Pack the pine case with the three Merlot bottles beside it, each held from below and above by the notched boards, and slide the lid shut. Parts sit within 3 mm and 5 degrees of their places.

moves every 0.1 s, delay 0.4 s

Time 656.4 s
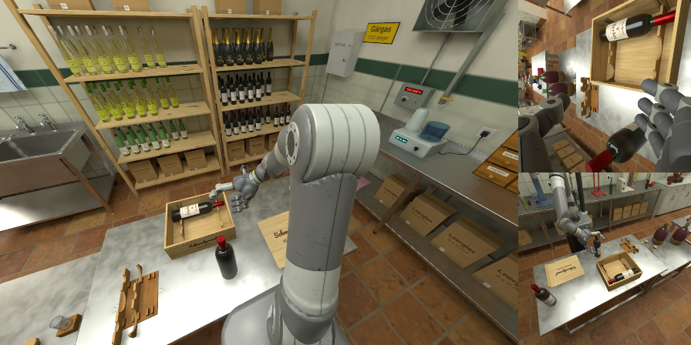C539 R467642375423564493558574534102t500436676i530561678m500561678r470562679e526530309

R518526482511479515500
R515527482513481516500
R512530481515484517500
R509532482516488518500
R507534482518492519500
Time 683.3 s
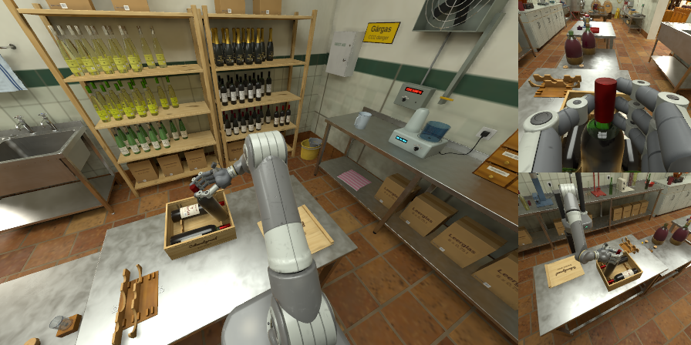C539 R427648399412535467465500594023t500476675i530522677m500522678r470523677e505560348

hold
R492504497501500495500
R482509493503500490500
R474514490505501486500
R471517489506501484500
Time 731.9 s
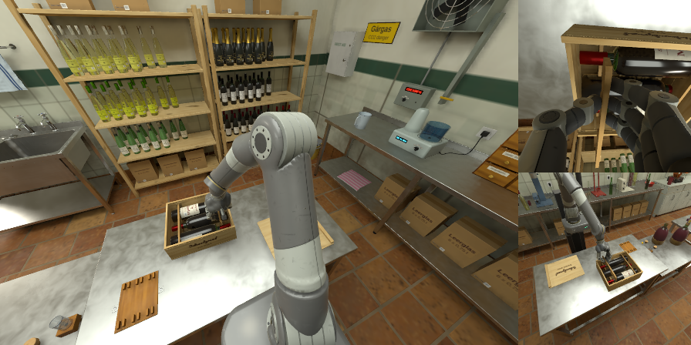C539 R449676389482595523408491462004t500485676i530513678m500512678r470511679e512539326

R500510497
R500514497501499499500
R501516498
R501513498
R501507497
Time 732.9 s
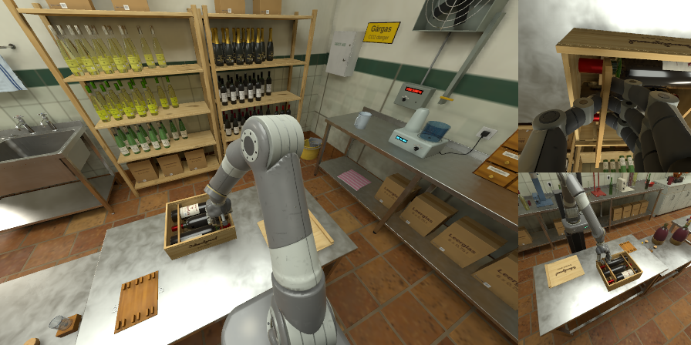C539 R450684387483595525408494461004t500485676i530513678m500512678r470511679e507541328

R500502501496500499500
R500502501496500499500
R500503501496500499500
R499506501498500499500
R500509501499500499500
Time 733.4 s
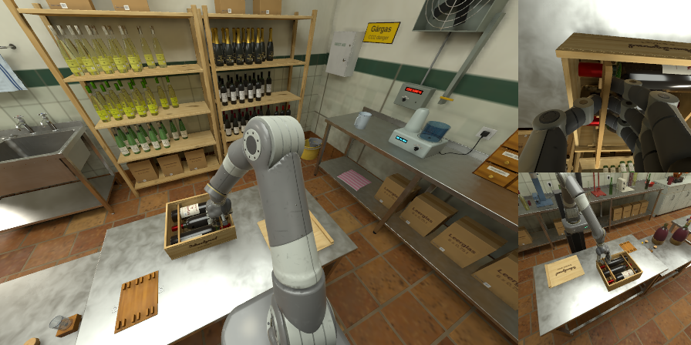C539 R450685387485597520408493461004t500485676i530513678m500512678r470511679e509543331

R500511500
R500512501
R500512501
R500512500
R500511500
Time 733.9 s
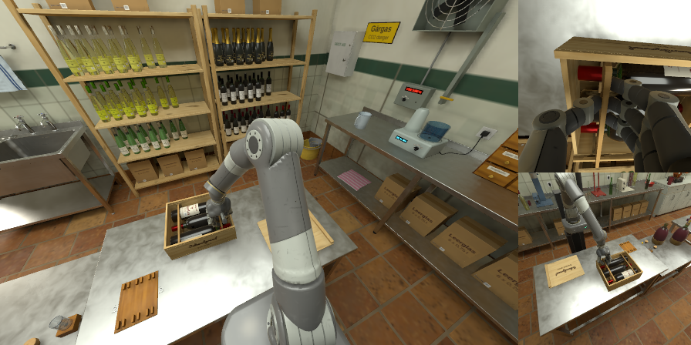C539 R450689388486598515408493461004t500485676i530512678m500512678r470511679e508547336

R500510500
hold
R500501500
hold
hold
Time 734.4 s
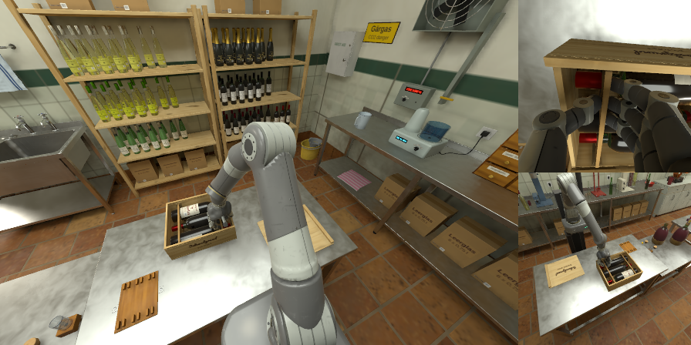C539 R450696388486598515408493461004t500485676i530513678m500512678r470511679e505550339

Rt500504498i500498499m500498499r500497499
Rt500500499i500499500m500499500r500499500
Rt500498500i500501500m500502500r500502500
Rt500497500i500503500m500503500r500503500
Rt500497500i500504500m500504500r500504500
Rt500494500i500507500m500507500r500509500
Rt500496500i500505500
R500500500t500497500
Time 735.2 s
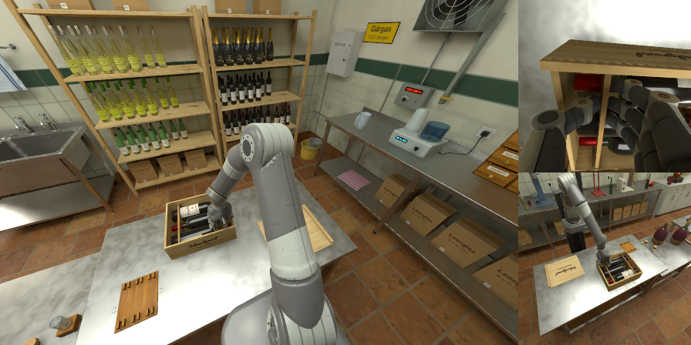C539 R450696388486598515408493461008t500483676i530514678m500513678r470512679e505550339

hold
Ri500501500r500500499
hold
hold
R501483500
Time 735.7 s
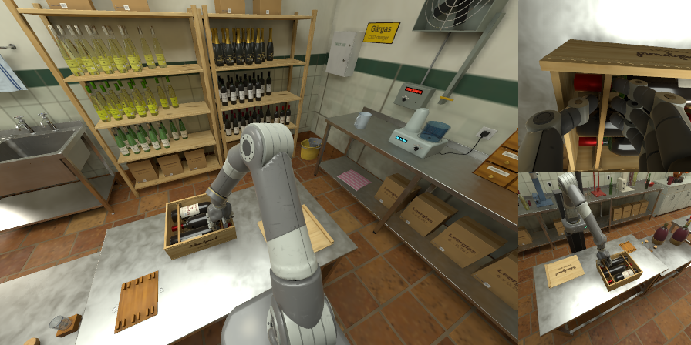C539 R450696388486598515408493461019t500478676i530520678m500520678r470521678e505550339

R504466501
R514462502500500501500
R525468504499500503500t500495500i500504500m500505500r500505500
R535477507498500504500t500489500i500511500m500511500r500511500
R541484508499500504500
R547491508499500505500
R551498508498500505500
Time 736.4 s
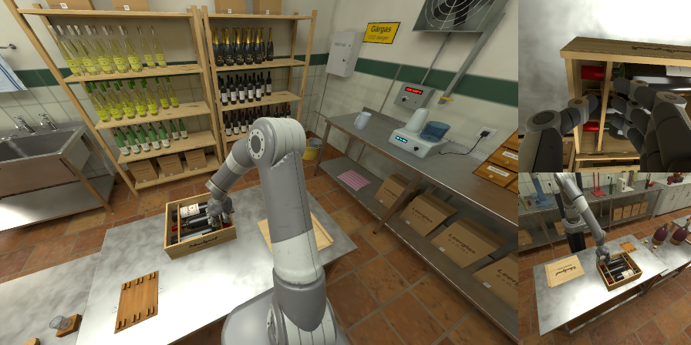C539 R452685389486598516408493461019t500478676i530521678m500520678r470520678e512544333

R555503508498500504500
R558507507498501504500t500499500
R562509506497501504500
R566510506496500504500e548514498
R570512506495500504500
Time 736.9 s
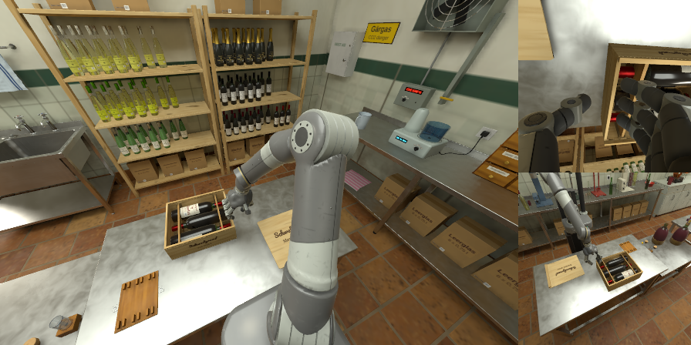C539 R476677392478597514409484461040t500467676i530531678m500531678r470531678e534540328

R571513505494499504500
R571512504493498505500
R571512504492498505500
R570513504492498504500
R570514503493498503500
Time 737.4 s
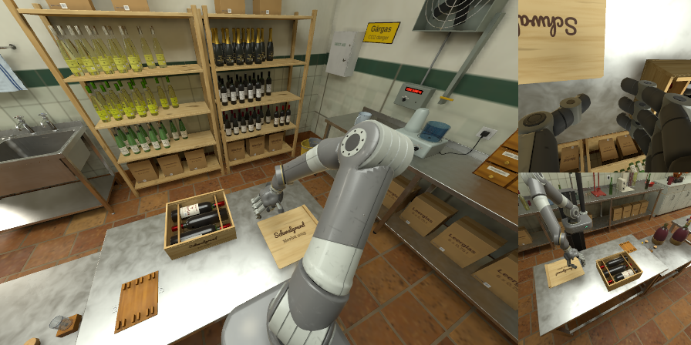C539 R511682396470595508410475463041t500467676i530531678m500531678r470531678e561547326

R569514503494498502500
R567514502494498502500
R561514502494498501500
R552513502495498501500
R543511502497498500500
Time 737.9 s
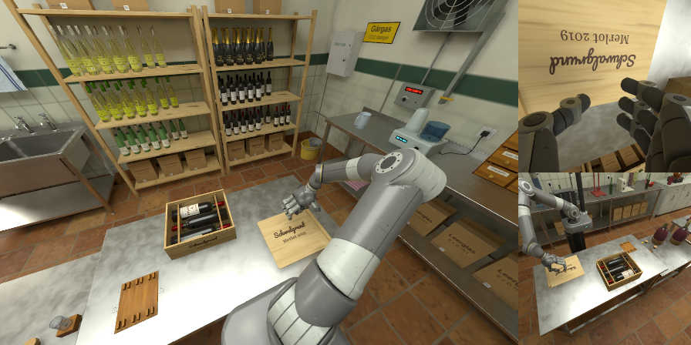C539 R550689397461592493415462464041t500466676i530531678m500531678r470531678e584563325

R527507502498499499500
R509502501
hold
hold
R500500500500500500500
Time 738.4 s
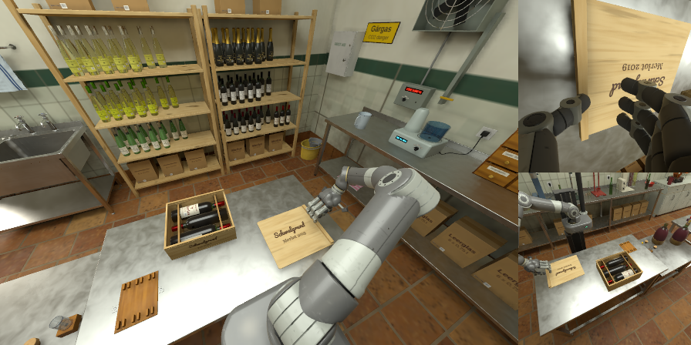C539 R582696398458589483418455465041t500466676i530531678m500531678r470531678e593579329

R500500501
R499503501t500501500
R499513501t500508498i500496499m500496499r500497499
R499523501500499500500t500504500i500496500m500496500r500496500
R500527501t500510497i500495499m500495499r500495499
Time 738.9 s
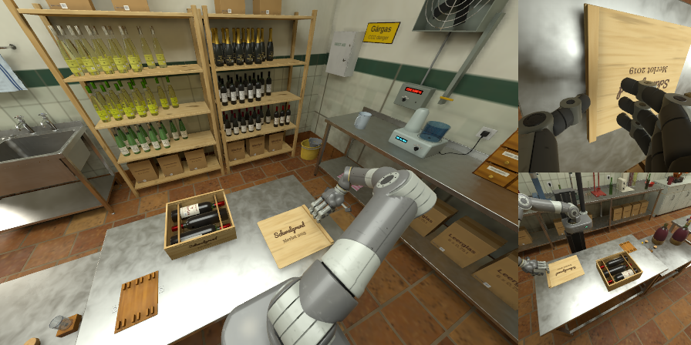C539 R585697398459589482418455465041t500466676i530531678m500531678r470531678e594581330

R500525500t500499501i500501501m500501501r500501501
R500519499t500498501i500500501m500500501r500500501
R500513500
R500506500i500499500
R500501500
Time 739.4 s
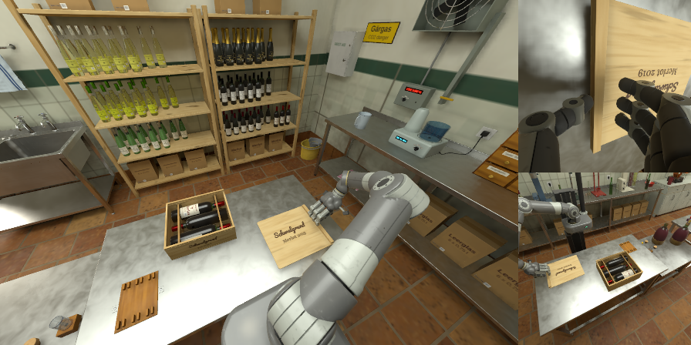C539 R585707399458589482418454465031t500473675i530527677m500527677r470527677e595588333

hold
Rt500505500i500495500m500494500r500495500
hold
Rt500505500i500495500m500494500r500495500
Rt500505500i500495500m500494500r500495500
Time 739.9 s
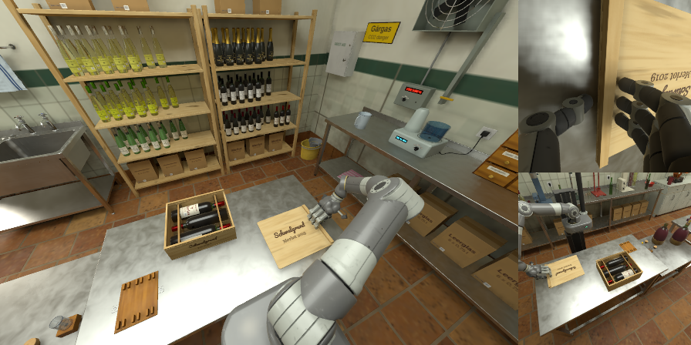C539 R585712398458589482418455465034t500470676i530528678m500528678r470528678e595591334

Rt500505500i500495500m500494500r500495500
Rt500505500i500495500m500494500r500495500
Rt500502500i500494500m500493499r500494500
Rt500500499i500500499m500492499r500499500
Rt500500499m500492498
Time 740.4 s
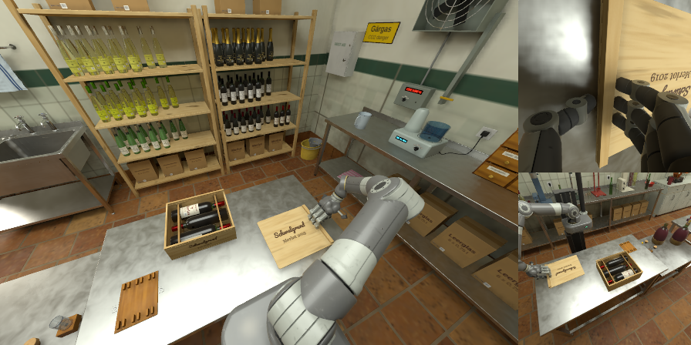C539 R585711399459589482418455465023t500476676i530522678m500522679r470522678e595590334

Rt500504499i500497499m500496499r500497499
Rt500516495i500491498m500492497r500491497
Rt500525490i500486496m500487495r500487495
Rt500529487i500484495m500483493r500485494
Ri500485494r500485494
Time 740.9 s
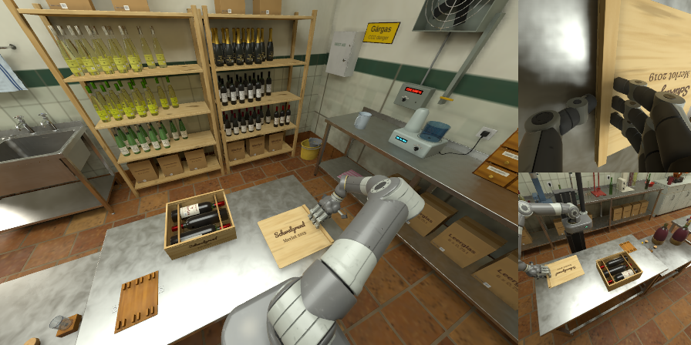C539 R585711399458589482418455465019t500476676i530519678m500518679r470519679e595590334

hold
Rt500526488i500484494r500484494
hold
R500498500
R500488500
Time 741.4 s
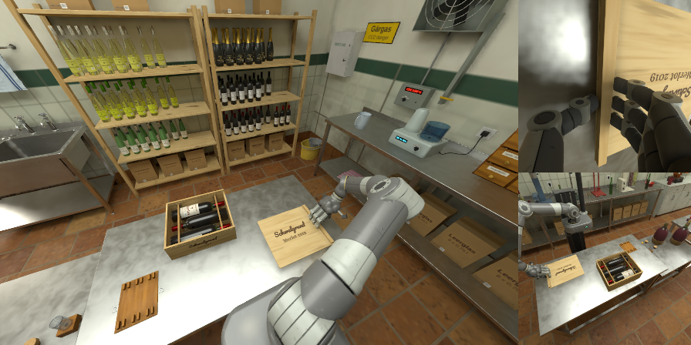C539 R585711399459589482418455465015t500480675i530517678m500518679r470517678e595590334

R499477501
R495471502
R492471505500501500500
R487472509499501499500
R481474513499501499500
R475478519499501499500
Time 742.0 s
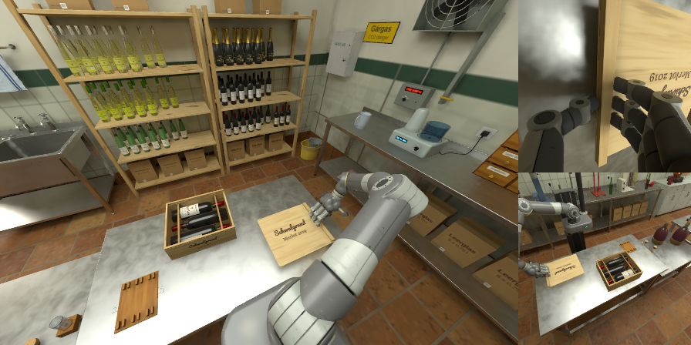C539 R584705399459590482418456464014t500480675i530518679m500517679r470517679e594586333

R471482522499501499500
R469485524499500499500
R468486525499500499500
R468487526t500525489i500483493
R468488527499501499500
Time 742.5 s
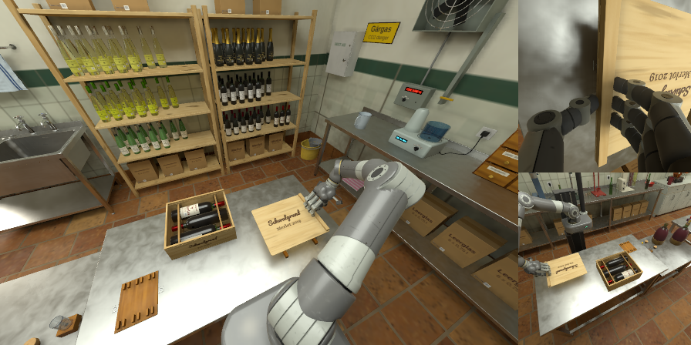C539 R574691406462591483415459466014t500480675i530518679m500517679r470517679e588577334

R469488527
R468487527500501499500
R469488527500501498500
R469489526499500498500e478510518
R471490524499500499500e480512517
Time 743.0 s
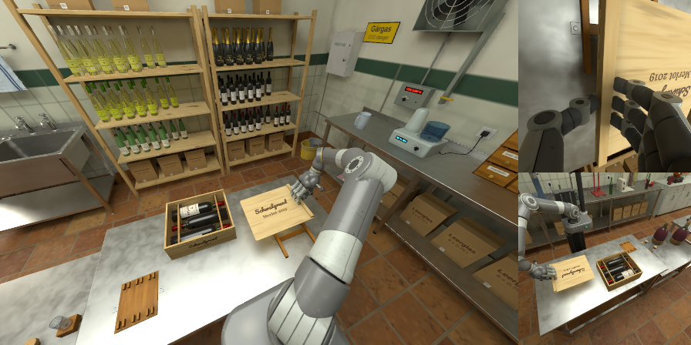C539 R557684421466592482414462468014t500480675i530518678m500517679r470517679e576576344

R475490522e481511515
R479491519500501499500e482510513
R483493514
R491496507
hold
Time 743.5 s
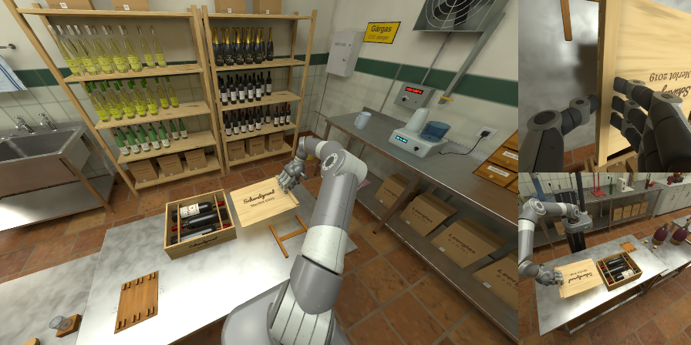C539 R539677436470593481412465469014t500480675i530518678m500517679r470517679e562581356

hold
Rt500524489i500482492r500484493
R498499499
R495497497499499500500
R493497496
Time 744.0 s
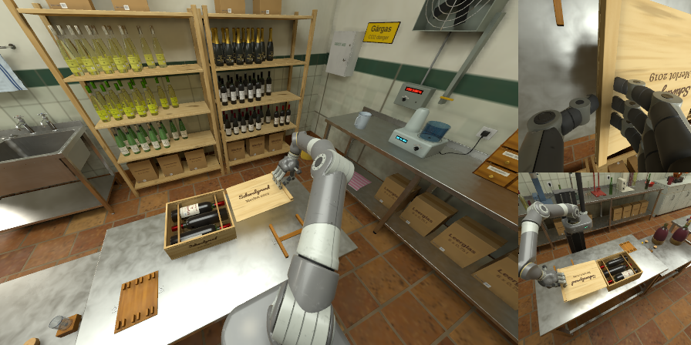C539 R534676440471594482411467469014t500480675i530517678m500517679r470517679e557583358

R490497496500499499500
R491498497
R494498498500500499500
R497500500500500499500
R499500502500500499500
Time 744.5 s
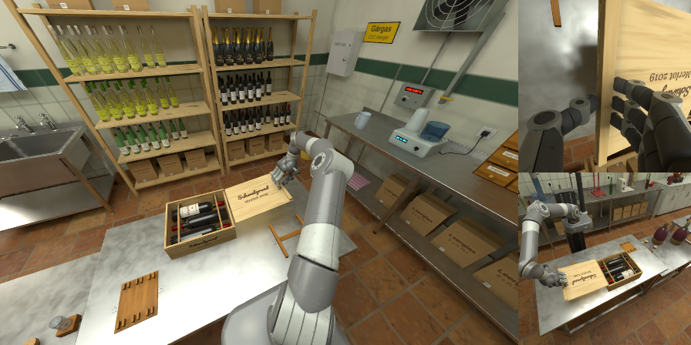C539 R532675439472594481411467469014t500480675i530517678m500517679r470517678e557582358

R499500502501500500500
R499501503
R499501502501500501500
R500503500503500502500
R501504497504500503500
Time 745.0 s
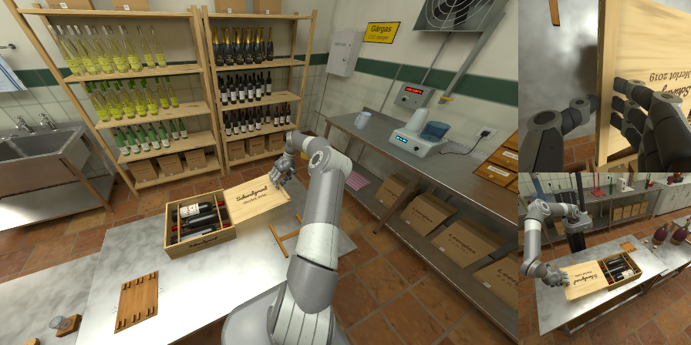C539 R530675439476595482410471468014t500480675i530517678m500517679r470517678e555580358

R502505496504500503500
R501504497504500502500
R500503497503500501500
R499501497501500502500
R499502497
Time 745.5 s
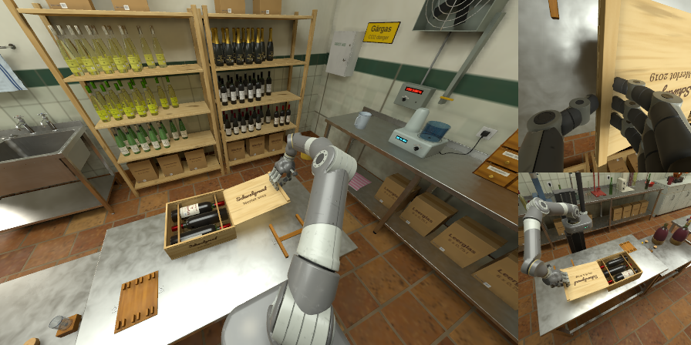C539 R530677440474596487410471466014t500480675i530517678m500517679r470517678e557578356

R498504497500500502500
R497506497499500503500
R497508497498500504500
R497512498498500505500t500524490i500481491m500485494r500484493
R496513498498500505500
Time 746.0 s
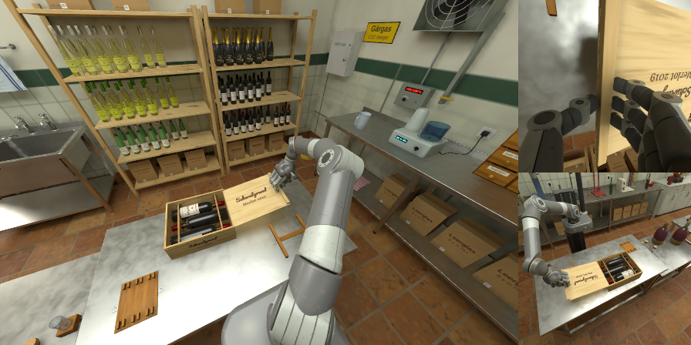C539 R529679438472596490411471465014t500480675i530517678m500517679r470517678e560576354

R496511498498500505500
R497508498498499504500
R499504499
hold
R500499499500500501500
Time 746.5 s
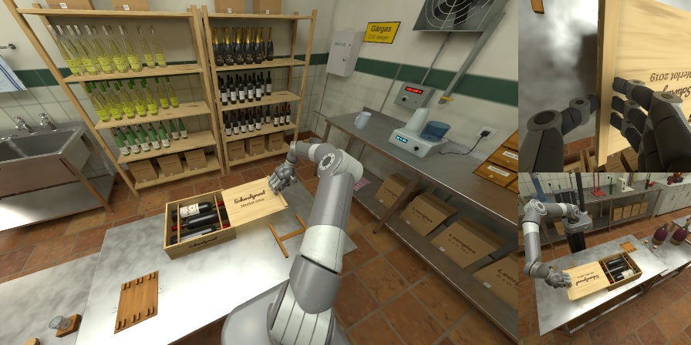C539 R527686437465593487413462467014t500480675i530517678m500517679r470517678e562582356

hold
R499499499
R494501497
R487502495499500502500
R481503492
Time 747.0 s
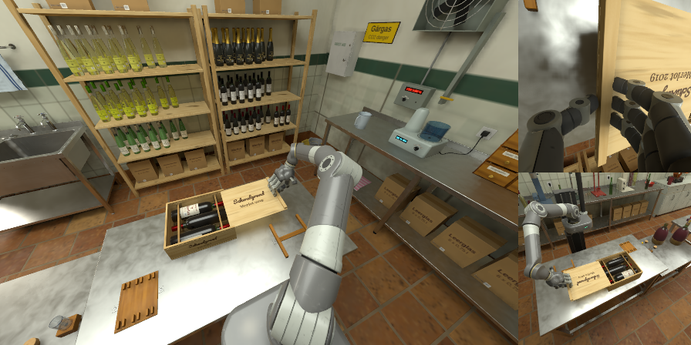C539 R527687436464592486414461467014t500480675i530517678m500517679r470517678e563584356

R477504490499500502500
R474503489499500503500
R470502488
R466501487
R463500486500499502500
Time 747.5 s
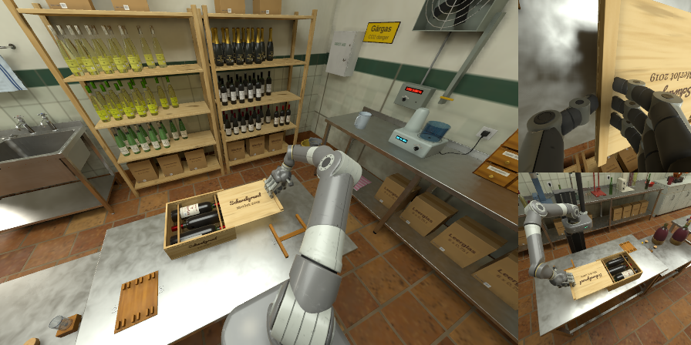C539 R519689433462591485414460468014t500480675i530517678m500517679r470517678e562582356

R462499486e493494500
R462499485e491494501
R460499485e488494502
R459499485e486495502
R460499485e486495502
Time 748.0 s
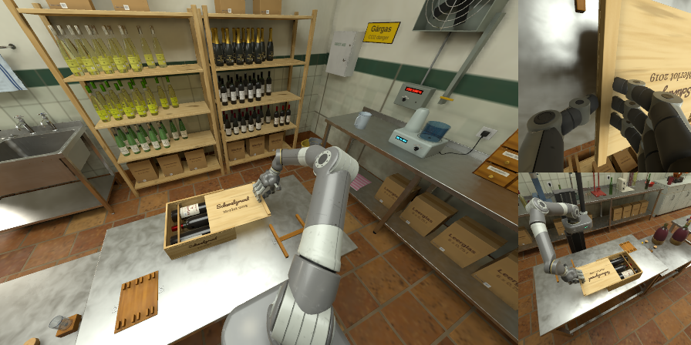C539 R500690426460591485415458468014t500480675i530517678m500517679r470517678e557578356

R461499484e485496503
R460498485e484496503
R461499485e484498503
R466499487e486499503
R472499489e488500503
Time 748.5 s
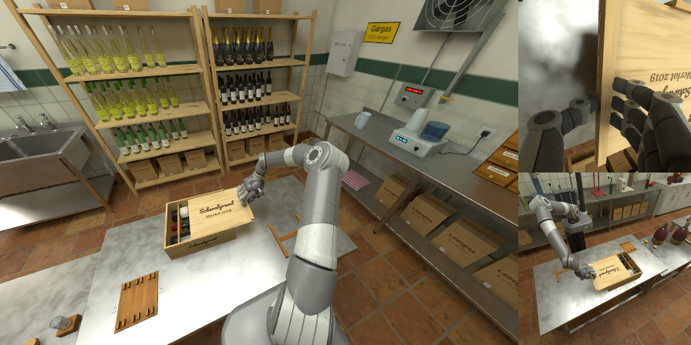C539 R477690418460591485415458468014t500480675i530517678m500517679r470517678e548574357

R480499492e491500502
R486499494e495500501
R489499495e497501501
R491499496e498501501
Re500502501
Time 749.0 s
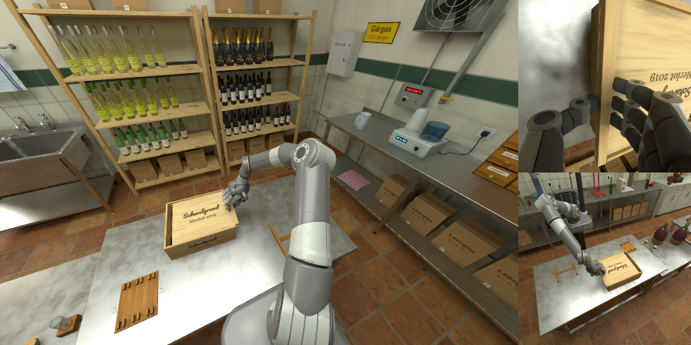C539 R460690411460591485415458468014t500480675i530517678m500517679r470517678e540573358

Rt500523490i500480490
hold
hold
hold
R499500500499500500500t500521492i500482492m500487495r500485494
